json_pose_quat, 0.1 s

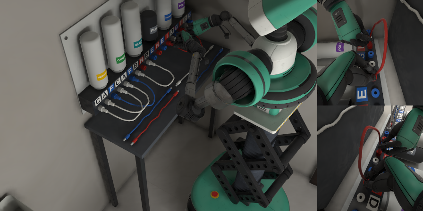R 590 -223 133, 86 -8 -51, 5 100 -7, 0, tips 16 37 126, 26 51 126, 6 45 123, -10 41 63, -22 40 57. L 568 -89 135, 81 18 -56, -35 91 -21, 0, tips 15 -40 126, 26 -51 126, 6 -50 124, -10 -41 63, -21 -39 57. Base. Camera -391 1025 1241, 48 -49 -73, -73 -68 -3
{"right": {"position": [0.590, -0.223, 0.133], "rotation": [0.492, 0.004, 0.870, -0.041], "gripper": 0.000, "thumb": [0.016, 0.037, 0.126], "index": [0.026, 0.051, 0.126], "middle": [0.006, 0.045, 0.123], "ring": [-0.010, 0.041, 0.063], "little": [-0.022, 0.040, 0.057]}, "left": {"position": [0.568, -0.089, 0.135], "rotation": [0.467, -0.210, 0.859, -0.008], "gripper": 0.000, "thumb": [0.015, -0.040, 0.126], "index": [0.026, -0.051, 0.126], "middle": [0.006, -0.050, 0.124], "ring": [-0.010, -0.041, 0.063], "little": [-0.021, -0.039, 0.057]}, "base": [0.000, 0.000, 0.000]}

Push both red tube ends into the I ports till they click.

{"right": {"position": [0.596, -0.223, 0.135], "rotation": [0.494, 0.004, 0.869, -0.041], "thumb": [0.015, 0.043, 0.123], "index": [0.025, 0.052, 0.126], "middle": [0.007, 0.053, 0.125], "little": [-0.021, 0.040, 0.057]}, "left": {"position": [0.577, -0.082, 0.134], "rotation": [0.468, -0.215, 0.857, -0.003], "thumb": [0.015, -0.044, 0.123], "index": [0.024, -0.052, 0.125], "middle": [0.006, -0.056, 0.124], "ring": [-0.010, -0.041, 0.064], "little": [-0.021, -0.039, 0.058]}}
